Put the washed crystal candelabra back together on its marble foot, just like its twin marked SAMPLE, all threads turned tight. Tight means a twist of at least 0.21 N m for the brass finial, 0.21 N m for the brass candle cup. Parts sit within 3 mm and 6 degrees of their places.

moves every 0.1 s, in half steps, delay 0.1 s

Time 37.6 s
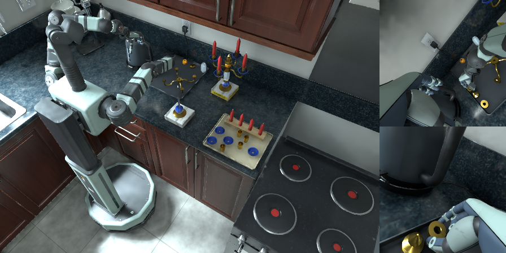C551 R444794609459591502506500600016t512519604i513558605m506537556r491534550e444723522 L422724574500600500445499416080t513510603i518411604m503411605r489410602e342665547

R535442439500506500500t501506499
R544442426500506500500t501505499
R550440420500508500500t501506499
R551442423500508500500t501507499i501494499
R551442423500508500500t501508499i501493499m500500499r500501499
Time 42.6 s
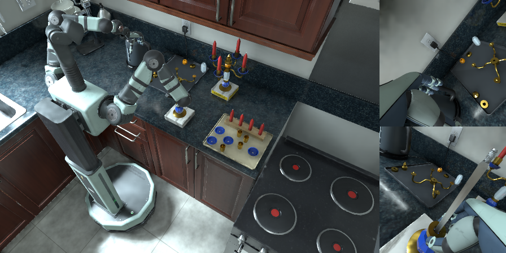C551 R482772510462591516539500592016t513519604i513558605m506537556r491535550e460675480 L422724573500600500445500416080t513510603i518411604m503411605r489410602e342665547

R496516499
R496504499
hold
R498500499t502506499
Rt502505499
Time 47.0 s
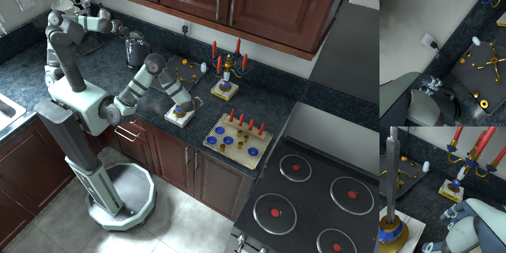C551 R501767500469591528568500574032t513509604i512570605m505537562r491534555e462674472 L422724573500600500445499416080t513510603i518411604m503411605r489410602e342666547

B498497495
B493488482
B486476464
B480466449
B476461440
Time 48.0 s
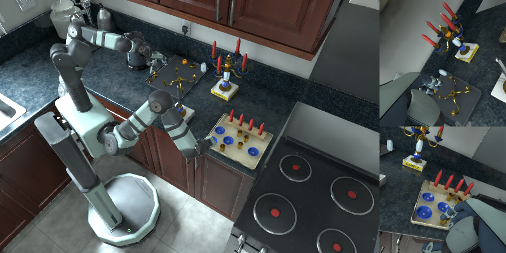C551 R515767435477591536584500554032t513509604i512570605m505537562r491534555e470673422 L458724526499600501426500433080t513510603i518411604m503411605r489410602e372665524

B513492479
B524483461
B531474446
B535470439
B535470439
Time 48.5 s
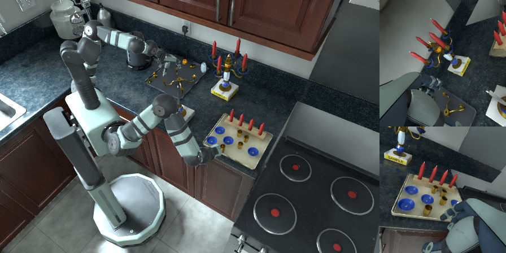C551 R525767421482591537590500543032t513509604i512570605m505537562r491534555e478674411 L480724519500600499418499443080t513510603i518411604m503411605r489410602e392666523

B530475447
B521482462
B510492481
hold
hold
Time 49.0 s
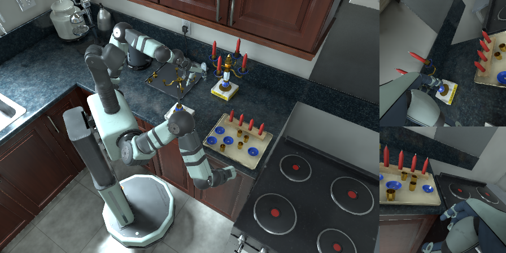C551 R536767398487591540595500530032t513509604i512570605m505537562r491534555e489673395 L506724501499600500411499455080t513510603i518411604m503411605r489410602e422665519

hold
hold
hold
hold
hold
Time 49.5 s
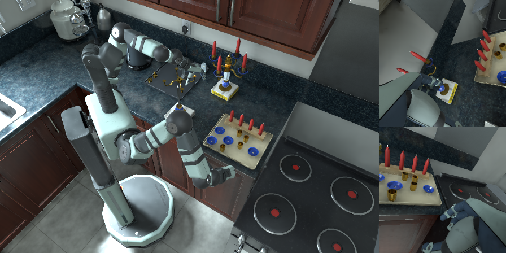C551 R536767399487591540595500530032t513509604i512570605m505537562r491534555e489674394 L505724502499600500411499455080t513510603i518411604m503411605r489410602e422666519

hold
L490506519498496498500
L491516537498492496500
R500500500 L486530565497486494500
L478540589493482493500
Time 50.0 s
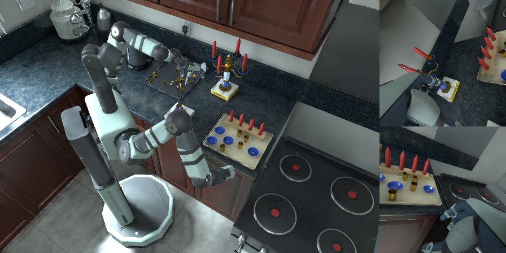C551 R536767399488591540595500530032t513509604i512570605m505537562r491534555e489674394 L504727507501600499413501451080t513510603i518411604m503411605r489410602e421666521

L473544602493478491500
L473544604493478489500
L473544602493478489500
L473544600493478491500
L477546600495478492500e475544560
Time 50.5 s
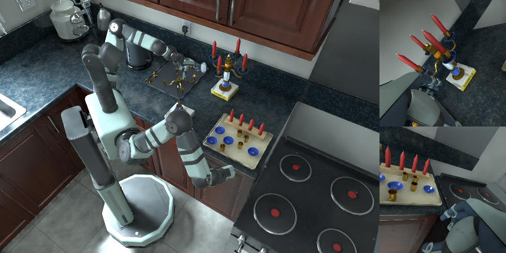C551 R536767399488591539595500530032t513509604i512570605m505537562r491534555e489674394 L498738533511599493424503435080t513510603i518411604m503411605r489410602e414673539

L481546601495478492500e477548558
L487546601493478489500
L491544602493478489500
L498546600495478492500
L506546599495478492500
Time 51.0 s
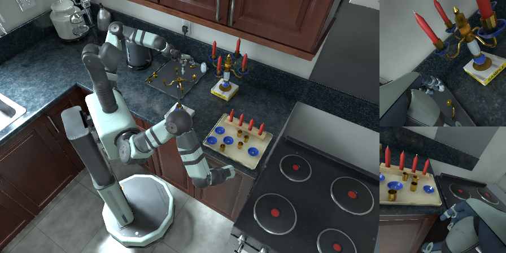C551 R536767399488591539595500530032t513509604i512570605m505537562r491534555e489674394 L496751560521597490439504421080t513510603i518411604m503411605r489410602e407684553

L514544596493478489500
L518544598493478489500
L522544596495478490500
L522546598495476490500
L524544596495478490500
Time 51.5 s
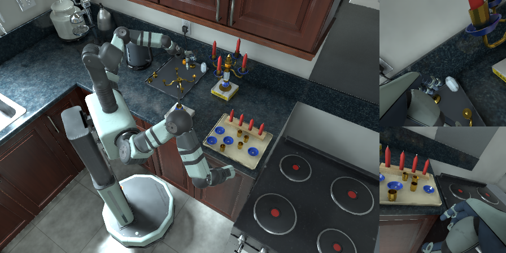C551 R536767399488591539595500530032t513509604i512570605m505537562r491534555e489674394 L502763586531594489457503410080t513510603i518411604m503411605r489410602e410695559

L524544594493478489500
L523540588495480492500
L522536578495482492500
L515526555497486494500
L509516535499490494500
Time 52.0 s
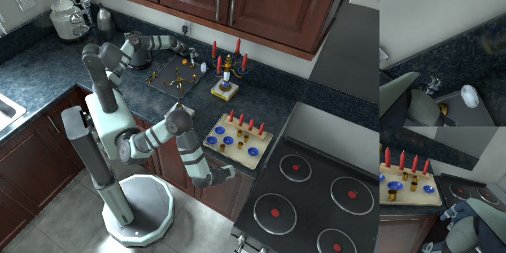C551 R536767399488591539595500530032t513509604i512570605m505537562r491534555e489674394 L508774610540591489474500403080t513510603i518411604m503411605r489410602e422707560

L503504514
hold
L496498498500500500500
L498498498
hold
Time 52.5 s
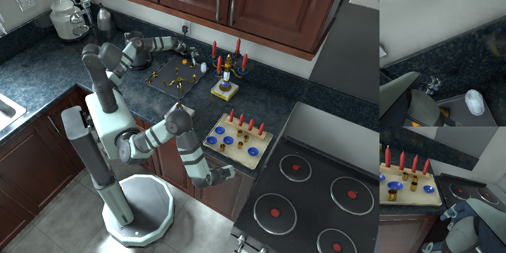C551 R536767399488591539595500530032t513509604i512570605m505537562r491534555e489674394 L509775613542590490477500403080t513510603i518411604m503411605r489410602e425711559

hold
Lr500501500
Li501500500m501500500r500517501
Li502500500r501544490
Lm502500500r502553464
Lr502536457
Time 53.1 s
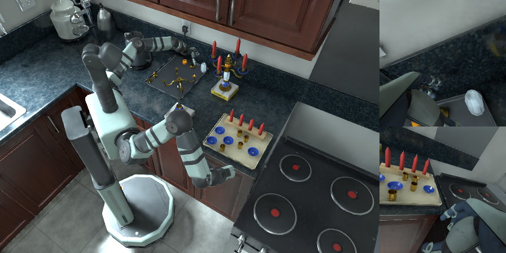C551 R536767399488591539595500530032t513509604i512570605m505537562r491534555e489674394 L510775613541590490477500403080t513510603i519411604m504411605r490431602e426711559

hold
Lr501501488
Lr500500495
Lt500498501i500504501m500502500r500499496
L500500498t500495501i500508501m500505500
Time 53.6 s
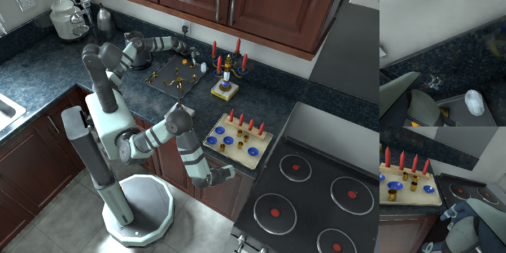C551 R536767399488591539595500530032t513509604i512570605m505537562r491534555e489674394 L510775613541590490477500403080t513511603i520411604m506411605r492467559e426711559

L502504498t500492501i500510501m500508500
L506506497t500490501i500510500m500510500
L510508497t500490500i500509500m500511500
L512508497t500491500i500504500m500505500
L512510495t500496500i500503500m500505500
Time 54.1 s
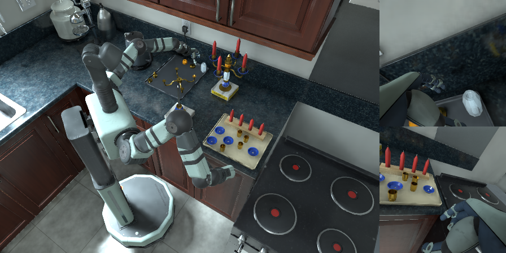C551 R536767399488591539595500530032t513509604i512570605m505537562r491534555e489674394 L511777613541590490477500403062t513499605i520425605m505422605r492466556e428712558

L512508497t500499500i501500500m500501500
L510510497t500495500i500503500m500503500r500500499
L510510497t500499500i500501500m500501500
L510508495t500497500i500502500m500502500
L510510495t500501500i500499500
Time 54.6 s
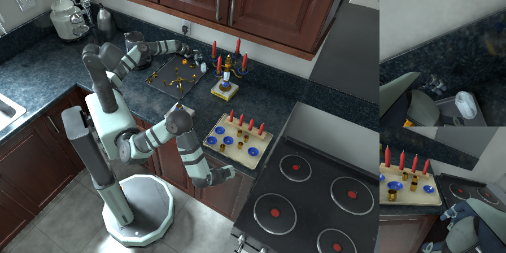C551 R536767399488591539595500530032t513509604i512570605m505537562r491534555e489674394 L515780612541591490477500403052t513493605i520429605m505427605r492466555e432716556

L510512497r500500501
L512516495t500501500
L512522495
L510526495
L508526495
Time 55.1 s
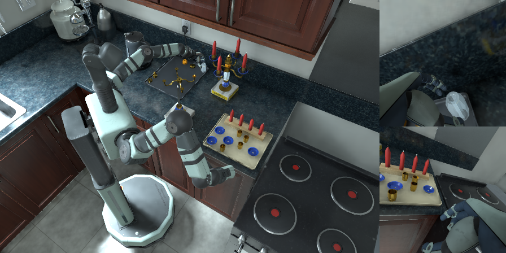C551 R536767399488591539595500530032t513509604i512570605m505537562r491534555e489674394 L519784612541591490477500403052t513493605i520428606m505428605r492466556e437721554

L506518497i500501500
L502510498
L498504498
hold
hold
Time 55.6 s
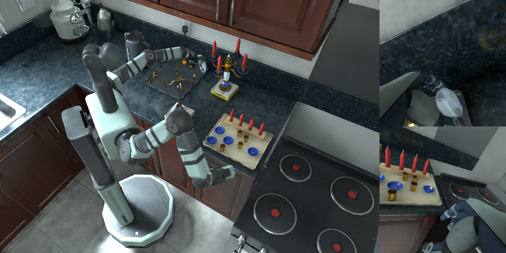C551 R536767399487591539595500530032t513509604i512570605m505537562r491534555e489674394 L521789611541591490477500403052t513493605i520429605m505428605r492466556e440725552

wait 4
L494498498
hold
hold
hold
L498498498t500497500i500503500m500504500
L498498496t500496500i500504500m500505500
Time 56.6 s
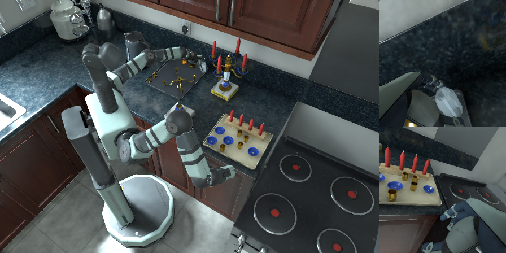C551 R536767399488591539595500530032t513509604i512570605m505537562r491534555e489674394 L521789611541591490477500403052t513493605i520429606m505428605r492466556e439725552

Lt500496500i500505500m500505500
Lt500496500i500505500m500505500
Lt500496500i500505500m500505500
Lt500496500i500505500m500505500
Lt500496500i500505500m500505500
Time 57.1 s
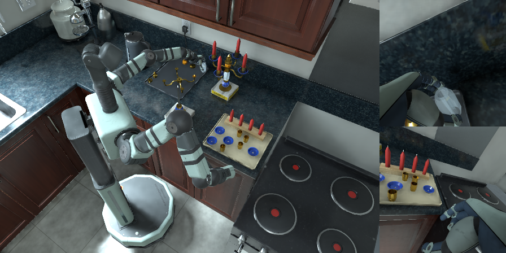C551 R536767399488591539595500530032t513509604i512570605m505537562r491534555e489674394 L521789611541591490477500403039t513488605i520436606m505436605r492466556e440725552

Lt500496500i500506500m500505500
Lt499495500i500506500m500505500
Lt500499500i500501500m500501500
Lt500492499i500503499m500503499r500500499
L496498498t501484496i499507498m500507497r500500497
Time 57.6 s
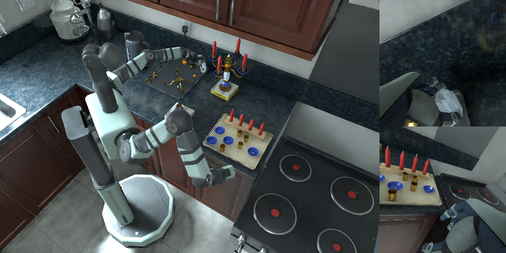C551 R536767399488591539595500530032t513509604i512570605m505537562r491534555e489674394 L521789611541591490477500403031t513485605i520441606m505440606r492466556e440725552

L496490498t502479494i499510497m500510496
L496478498r500500497
L493462489500504500500t501480494i499511497m499511496r500500498
L486452477500510500500t501480495r500500498
L474446456500520500500r500500498
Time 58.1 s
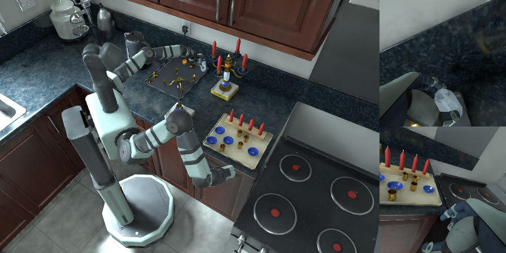C551 R536767399487591539595500530032t513509604i512570605m505537562r491534555e489674394 L521784609541591489475500403028t513482604i521442605m505441605r492466552e438721553

L463446435500530500500e423438536
L459444420500534500500r500500498
L459442416498536500500
L461442416498538500500
L461444418498538500500r500499498
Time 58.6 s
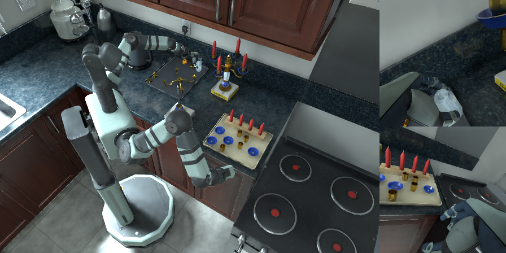C551 R536767399488591539595500530032t513509604i512570605m505537562r491534555e489674394 L511770591537590479449500414027t513482604i521443605m505441605r492466549e419705560

L461444418500538500500
L461444416500538500500
L461444416498538502500
L461442416498538502500r500499499
L461442416498538500500
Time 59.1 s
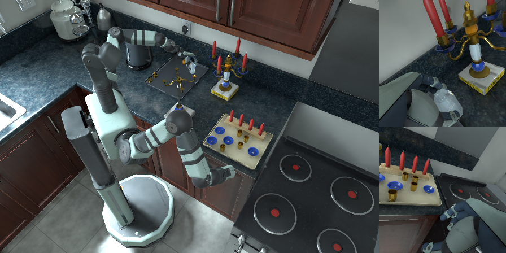C551 R536767399487591539595500530032t513509604i512570605m505537562r491534555e489674394 L501755569528591468423500436027t513482604i521443605m505441605r492465547e401697562

L461444416498536500500
L461442416498536500500
L463442419500538502500e474490496
L463442417500538502500e480490494
L463444417498536500500e483484491
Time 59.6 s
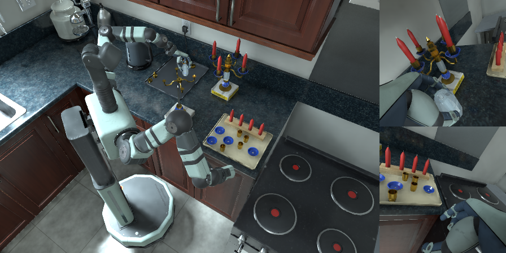C551 R536767399488591539595500530032t513509604i512570605m505537562r491534555e489674394 L491741547515591460406500465027t513482604i521443605m505441605r492464546e391693561

L463444417498536500500e485482489
L461442416500538500500
L462446423500536500500
L468452431500530500500
L476464448498522500500
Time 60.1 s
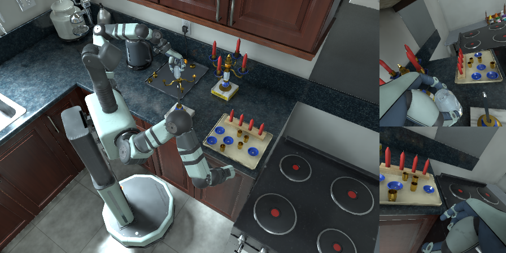C551 R536767399487591539595500530032t513509604i512570605m505537562r491534555e489674394 L481727526502591458400501497027t513482604i521443605m505441605r492464546e386689558

L485478467498514502500
L491488485
L496494496500502500500
hold
hold
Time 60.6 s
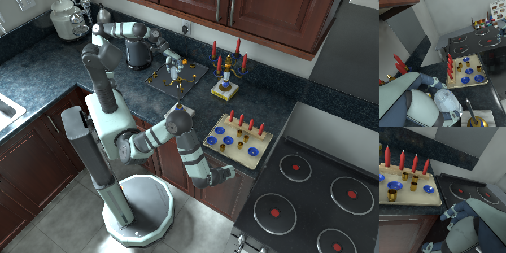C551 R536767399487591539595500530032t513509604i512570605m505537562r491534555e489674394 L478723519497590457400500506027t513482604i521443605m505441605r492464546e385687556

hold
hold
L500500500
hold
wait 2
L499500490502500498500
